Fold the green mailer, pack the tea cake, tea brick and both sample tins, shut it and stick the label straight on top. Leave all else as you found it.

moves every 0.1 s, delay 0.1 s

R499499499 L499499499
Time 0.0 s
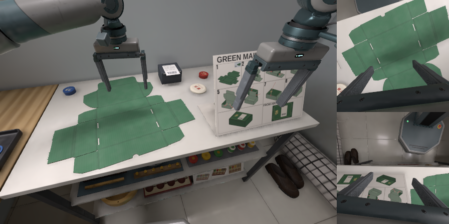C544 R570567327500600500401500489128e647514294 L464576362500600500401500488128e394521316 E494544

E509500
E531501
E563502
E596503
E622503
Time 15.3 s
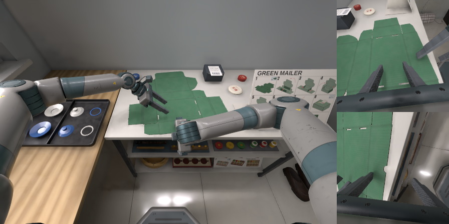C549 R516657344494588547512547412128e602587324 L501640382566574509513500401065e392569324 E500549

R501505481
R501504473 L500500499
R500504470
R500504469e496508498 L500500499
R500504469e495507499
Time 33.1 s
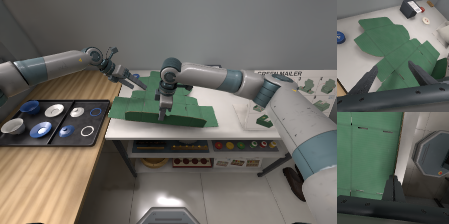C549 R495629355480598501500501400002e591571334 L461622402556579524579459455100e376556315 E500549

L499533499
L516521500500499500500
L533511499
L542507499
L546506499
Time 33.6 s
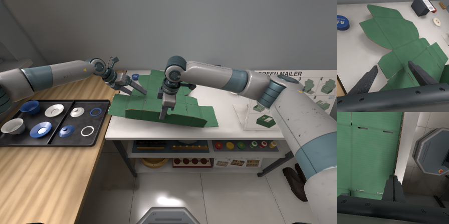C549 R495628355479598501500501400002e592571333 L465633402554580525581457460100e381559318 E500549

L548507499
L551507498
R498499499500498502500 L548507498501501499500
R498502499500499500500 L532506497504507498500
R497505499500499498500 L513506496509514496500
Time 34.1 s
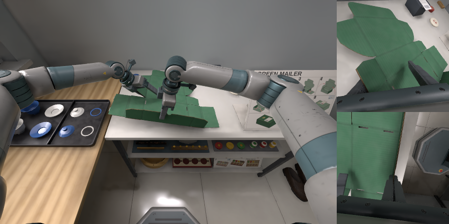C549 R495629355479598500499500400002e591571333 L484637402555580525581457459101e391562325 E500549

R495508498500498497500 L500506494513521493500
R493510498500496495500 L494507493517525491500
R494512498500496494500 L492508492520529490500
R494514498500496493500 L491509492522530490500
R495514498500497493500 L491510492523531490500
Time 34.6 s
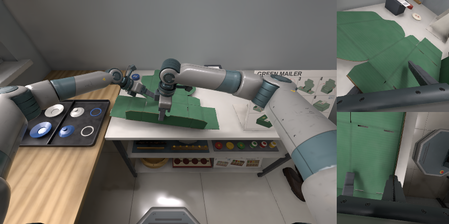C549 R494633355486599501497501400002e585571335 L484641400570568520557463427100e387578318 E500549

R496514497499497493500 L491510491524531490500
R497514497499497493500 L492510491524530490500
R497513497499497493500 L492510491523528490500
R497511497499496493500 L493510492521524492500
R498508498499496495500 L494509493519520494500
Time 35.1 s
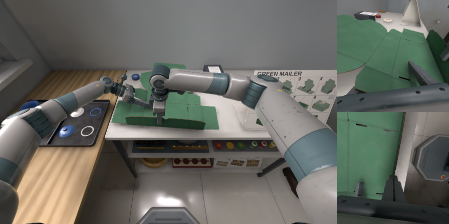C549 R492639355496600501497501400002e577572336 L479645397586551505515485402101e393593315 E500549

R498504498499496497500 L497507495514513497500
L500504497510507499500
hold
hold
L501502499504501502500
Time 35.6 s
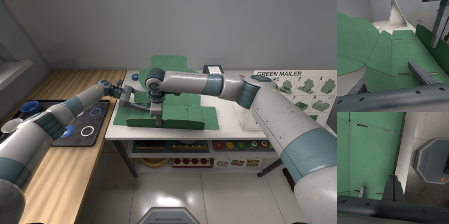C549 R492641356499600501497501400002e575573336 L478647396589545499501497400100e396596316 E500549

L501501499504501502460
L501501499504501502460
L502501498504501502460
R500500501 L504501496503501501460
L504500495502502501460
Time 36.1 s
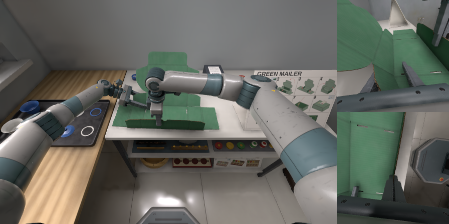C549 R492641355500600499498499400002e575573336 L477647397589546501502499400040e396596316 E500549

L504500495501502500475
hold
hold
hold
L504502498
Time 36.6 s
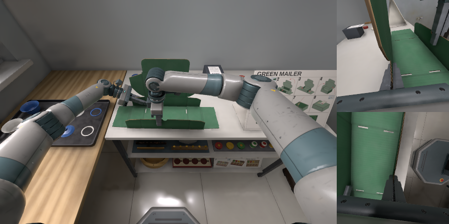C549 R492641355500600500499500400002e575573336 L477647396589546499499500400002e397595316 E500549

L504503498
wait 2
R505489506501496500512 L505506498
R511479511502495500500 L505508498
R511478515504495500500 L504509498500499501500
R508487516507497500500
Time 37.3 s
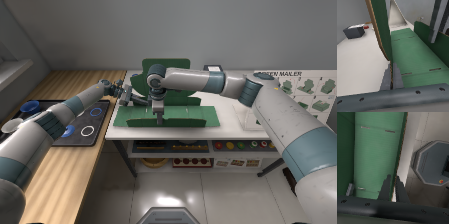C549 R494636358499600502503502400014e577569337 L478647397589546501501500400002e396596316 E500549

R504498521510499500500 L501509496
R502503526513500500500
R501509529513500500500
R501513529512500500500
R500517529
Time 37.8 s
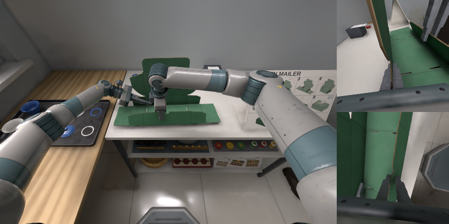C549 R494638366500599515505515401020e577570337 L477647399588546504504501400002e395596316 E500549

R499520528507501500500e496506499
R500521524
R500521516
R501520513
R501516512
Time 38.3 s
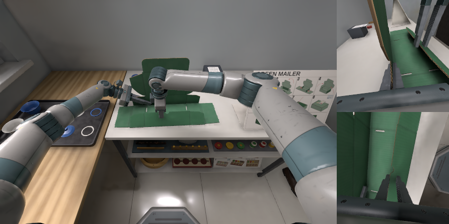C548 R494643373500599516505516401021e575571338 L477647400588547505504503400002e396597317 E500549

R504502504
R507485495505501501500
R515472482498501500500
R524463469490501500500
R533465453487501502497
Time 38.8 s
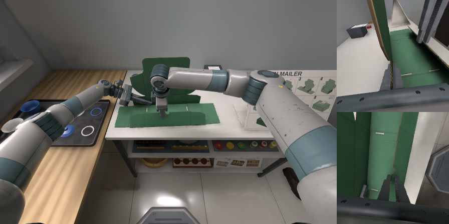C549 R498635366499599513504513401014e581567337 L478647397589546502502501400002e396596316 E500549

R539471442488500506500
R541483440491500510500e564503481
R539492447493500512500
R527497465495500510500
R514499482
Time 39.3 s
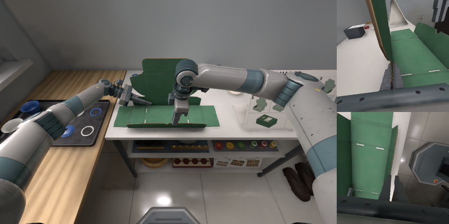C549 R513627344486599501504502400011e605568329 L478647397589546500500501400002e396596317 E500549

R504500494498500502503
hold
hold
R501500499
hold
hold
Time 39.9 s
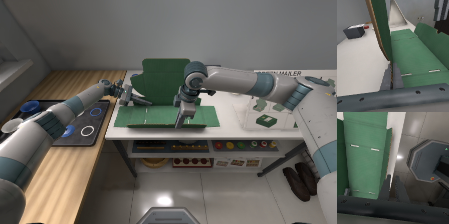C549 R514628343484599499504500400014e608569328 L478647397588547500500500400002e396596317 E500549

hold
hold
R500500500
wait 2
R515514491501502510485
R532528483502504521500
R547539484502504528500
R552540493502503531500
R552537507502502530500
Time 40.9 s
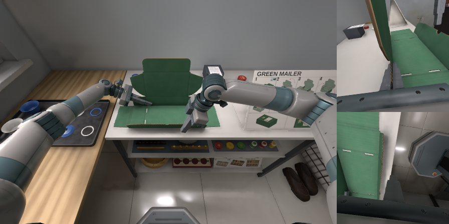C549 R524637339462592502500502400000e634580307 L478647397589546500500500400002e396596317 E500549

R551530519502502528500
R547515533503502521500
R539501542
R520488549500500499500
R500481551497498489500e470486548
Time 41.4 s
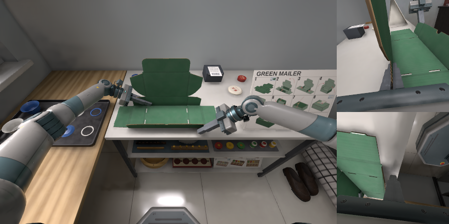C549 R544646350435576505497504400000e647583289 L478647397588547501500500400002e396596317 E500549

R476480546496497484500
R459483536495497484500
R446491518494496489500
R441498500493495494500
R449505485492495498500
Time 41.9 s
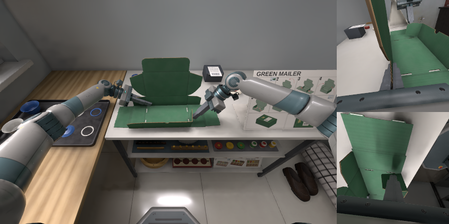C549 R531640366449586495503496400000e626580314 L478647397589546501501500400002e396596317 E500549

R462509477492495499500
R479508481
R493503491498499500500
R515495509504502501500e511494495
R534489524509505501500
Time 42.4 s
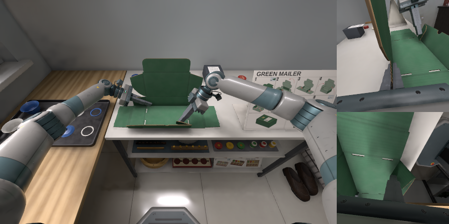C549 R519642359451586486507488401000e620582317 L478647397588547500500500400002e397596317 E500549

R550490527512507499500
R555496523514508497500
R552503526520509493500
R547507534526511490500
R543507542530513488500
